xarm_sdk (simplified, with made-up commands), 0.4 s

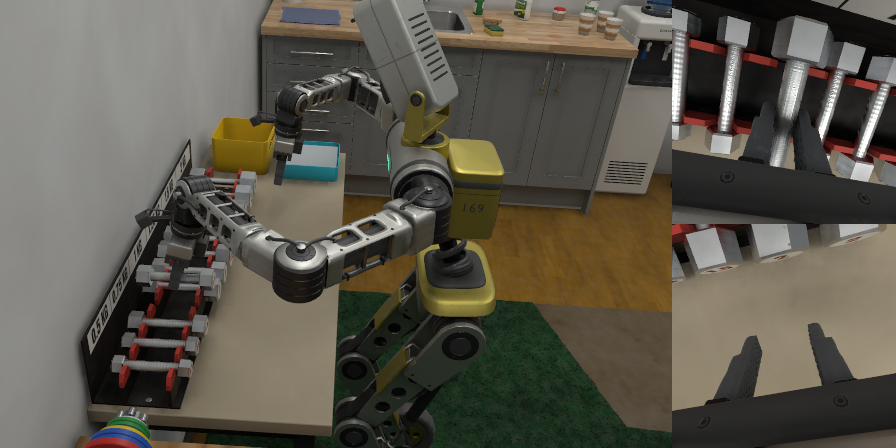R 373 -240 133, 14 0 -99, 0 -100 0, 46. L 535 221 122, 24 -1 -97, 0 -100 1, 19. Base. Camera 223 1333 942, 0 -86 -52, -100 -3 5
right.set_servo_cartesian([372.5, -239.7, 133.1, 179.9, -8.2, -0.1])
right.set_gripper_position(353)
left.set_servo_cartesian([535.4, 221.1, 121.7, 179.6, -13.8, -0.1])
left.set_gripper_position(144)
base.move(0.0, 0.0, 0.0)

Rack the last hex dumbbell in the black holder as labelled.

right.set_servo_cartesian([372.3, -240.2, 133.9, 180.0, -8.2, -0.1])
left.set_servo_cartesian([540.5, 225.9, 124.8, 179.8, -14.1, -0.1])
left.set_gripper_position(0)
